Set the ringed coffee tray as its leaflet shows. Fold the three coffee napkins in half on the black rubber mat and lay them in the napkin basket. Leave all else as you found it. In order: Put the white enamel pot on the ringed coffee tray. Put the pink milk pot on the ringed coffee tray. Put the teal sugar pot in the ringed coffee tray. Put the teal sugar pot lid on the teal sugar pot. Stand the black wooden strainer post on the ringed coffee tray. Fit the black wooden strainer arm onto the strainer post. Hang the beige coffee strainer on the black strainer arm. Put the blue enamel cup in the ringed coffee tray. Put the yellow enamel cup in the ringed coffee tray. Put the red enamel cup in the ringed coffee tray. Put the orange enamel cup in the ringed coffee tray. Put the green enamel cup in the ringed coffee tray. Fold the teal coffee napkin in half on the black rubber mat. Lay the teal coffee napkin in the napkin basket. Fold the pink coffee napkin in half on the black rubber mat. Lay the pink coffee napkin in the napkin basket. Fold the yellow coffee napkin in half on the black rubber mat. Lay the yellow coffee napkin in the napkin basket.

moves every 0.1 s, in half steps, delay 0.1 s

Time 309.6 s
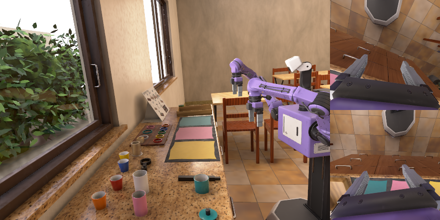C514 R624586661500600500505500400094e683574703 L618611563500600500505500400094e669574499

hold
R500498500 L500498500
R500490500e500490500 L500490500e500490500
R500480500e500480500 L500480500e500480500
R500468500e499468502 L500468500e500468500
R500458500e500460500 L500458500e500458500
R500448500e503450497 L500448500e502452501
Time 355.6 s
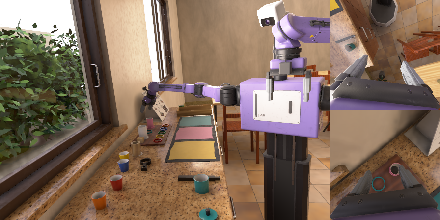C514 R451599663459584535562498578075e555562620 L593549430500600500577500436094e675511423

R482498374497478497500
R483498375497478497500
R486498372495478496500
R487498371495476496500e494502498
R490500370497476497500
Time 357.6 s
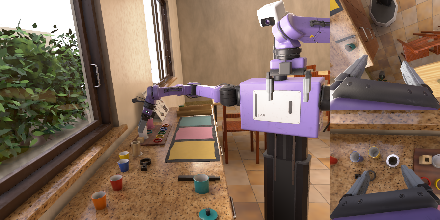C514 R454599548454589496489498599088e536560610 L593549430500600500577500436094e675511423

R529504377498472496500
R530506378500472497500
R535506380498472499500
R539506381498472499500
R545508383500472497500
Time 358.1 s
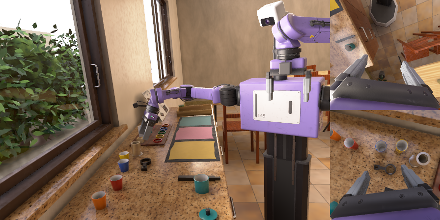C514 R461601520458590487467499595088e524561599 L593549430500600500577500436094e675511423

R549508384500472497500
R556510388500472497500
R561510392498472499500
R570512397498472499500
R575512401498472499500
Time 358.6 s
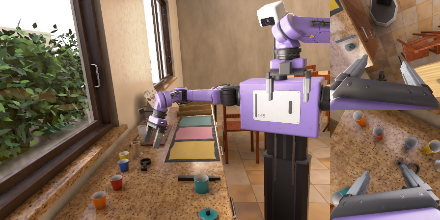C514 R473603495464591478447499585088e515563586 L593549430500600500577500436094e675511423

R581514406498472499500e474514441
R587516411500472500500e477516441
R590518416500474500500e480518438
R593516419500474500500
R596518422498474499500
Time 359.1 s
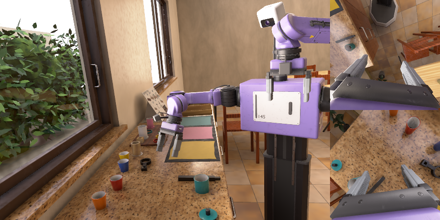C514 R493606474470591471430499572088e509566571 L593549430500600500577500436094e675511423

R598518423498474499500
R595524426498474499500
R591534430500476500500e492520430
R572556443500480500500e497532442
R551576462500486500500e501536459
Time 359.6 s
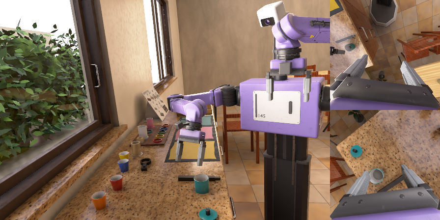C514 R514613457476591466418500557088e507570555 L593549430500600500577500436094e675511423

R527584481e503534481
R511580493e504532495
R500566500
R499552502
R500536500
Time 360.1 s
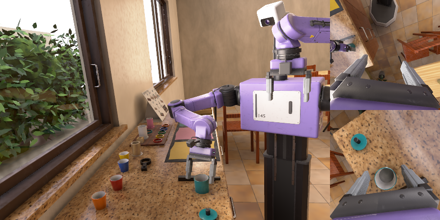C514 R519630453478591465415500553088e507576553 L593549430500600500577500436094e675511423

R502524501
hold
R499504502
hold
R500500500
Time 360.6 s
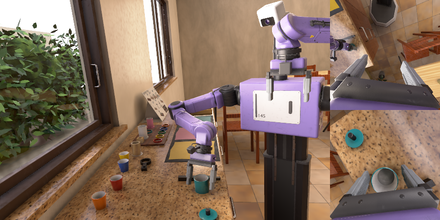C514 R519634453478591465415500553088e508577553 L593549430500600500577500436094e675511423

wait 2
R504502501
R506504502497498500494
hold
R503502503500498500494
R502500501500500500500
R500498500500500500494
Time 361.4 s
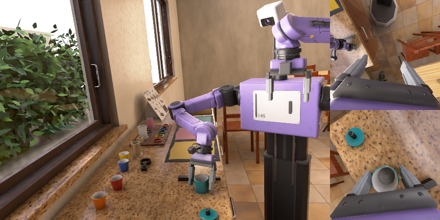C514 R520634453478591464415500552078e508577553 L593549430500600500577500436094e675511423

hold
R500500500500500500494
R500500500
R500500500500500500494
hold
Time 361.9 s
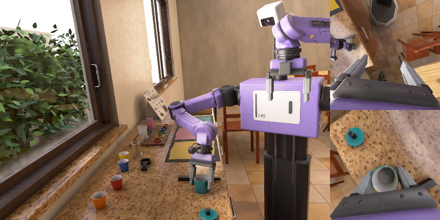C514 R520634453478591464415500552061e508577553 L593549430500600500577500436094e675511423

R500500500500500500494
hold
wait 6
R500488500
R500474500
R500450500e497488503
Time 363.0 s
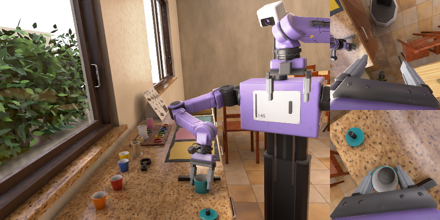C514 R520633453478591464415500552061e508576553 L593549430500600500577500436094e675511423

R500428503
R495404509500502500500
R486396520500506500500
R466408542500512500500
R446430567500518500500e505470565
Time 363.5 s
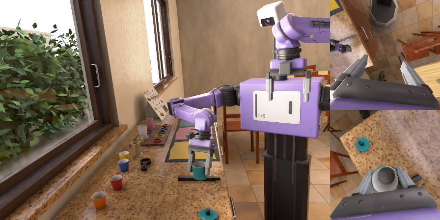C514 R518615456477590464416500554061e507569557 L593549430500600500577500436094e675511423

R431456583500524500500e512486581
R424476593501526498500
R420490597503528500500
R421492598503528500500
R422492597502528501500
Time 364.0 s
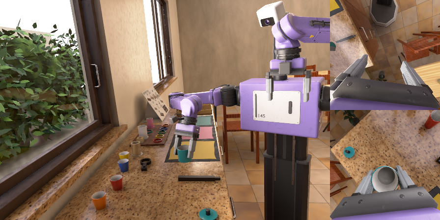C514 R502607475471590469427501569061e511565577 L593549430500600500577500436094e675511423

R422492597500528500500
R422492597500528500500
R424492598500528500500
R425492599502526501500
R430492601502526501500
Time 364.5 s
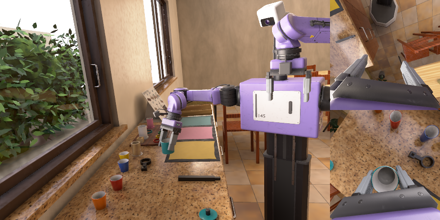C514 R484605497465590475444501583061e520563594 L593549430500600500577500436094e675511423

R433492603503528500500
R436492606501528498500
R439494608500528500500e545490543
R443494609500528500500e546486545
R449492612502528501500
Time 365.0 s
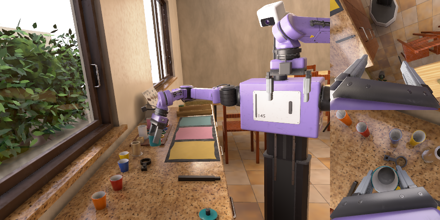C514 R469604521461591484463501593061e530561605 L593549430500600500577500436094e675511423

R452492614502528501500
R457492615502528501500
R461494617500528500500
R465494618500526500500
R470494619500526500500
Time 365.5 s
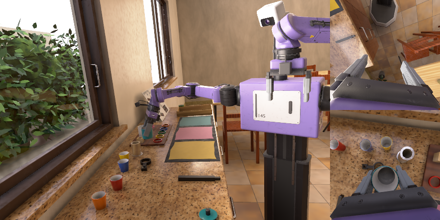C514 R459602547458591493484500599061e540560613 L593549430500600500577500436094e675511423

R474494620500526500500
R478494621500528500500
R484496620503526500500
R488496621503526500500
R490496623502526501500
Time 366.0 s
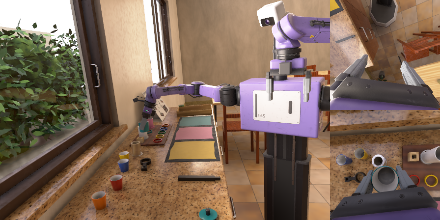C514 R453601575458591502505500600061e549560618 L593549430500600500577500436094e675511423

R491496624500526500500
R490496623500526500500
R491496621500524500500
R491496621502524501500
R493498623502522501500
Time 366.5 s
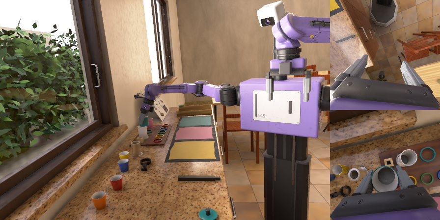C514 R451601603459591510525501597061e554560620 L593549430500600500577500436094e675511423

R495500622502520501500
R495502622500518500500
R498504622500516500500
R499508621502512501500
R499514618502510501500
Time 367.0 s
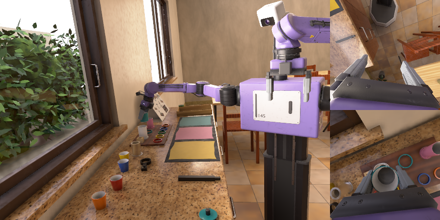C514 R450602631461591515539501592061e554561620 L593549430500600500577500436094e675511423

R499524612502508501500
R500548587502506501500
R502570557
R499580526
R499576507
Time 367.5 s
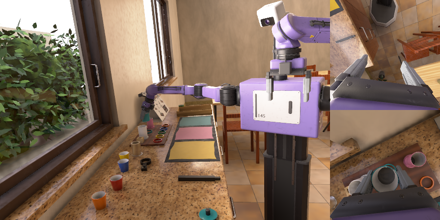C514 R450612652462591518543501590061e552565619 L593549430500600500577500436094e675511423

R500564500500500500500
R501550498
R501534498
R501520498
R501510498
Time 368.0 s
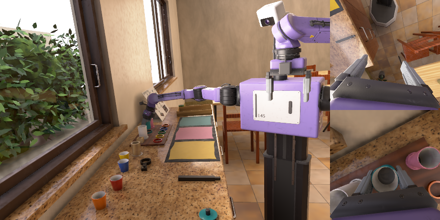C514 R449625652462591518543501590061e551568619 L593549430500600500577500436094e675511423

hold
hold
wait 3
R500502500
R500506500
R498508499498500499500
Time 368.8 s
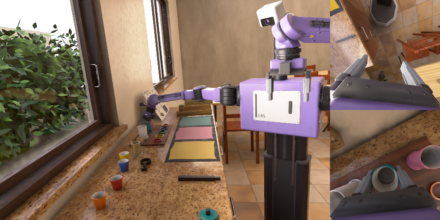C514 R449626652462591518543501590061e551568619 L593549430500600500577500436094e675511423

R500508500
R500508500
R500508500
R501508498
R501508498
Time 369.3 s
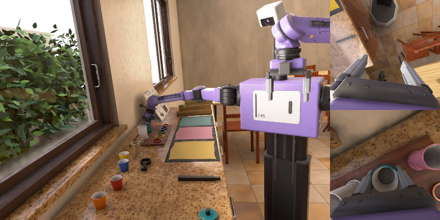C514 R449628652462591517543501590061e550568618 L593549430500600500577500436094e675511423

R501508498
R500508500e498510499
R500508500
R500506500
R501506498
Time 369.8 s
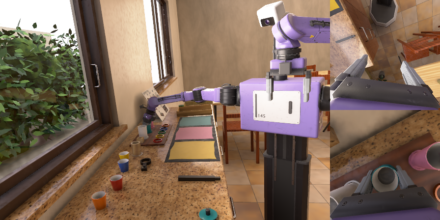C514 R449630652462591517543501590061e550570618 L593549430500600500577500436094e675511423

R501508498
R501508498
R500508500
hold
hold
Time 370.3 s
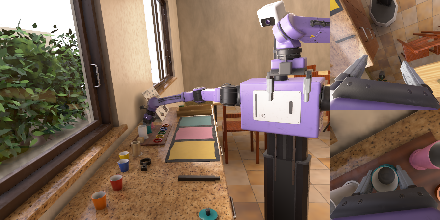C514 R449631652462591518543501590061e550570618 L593549430500600500577500436094e675511423

R499502502
hold
hold
hold
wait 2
R500502500500500500519
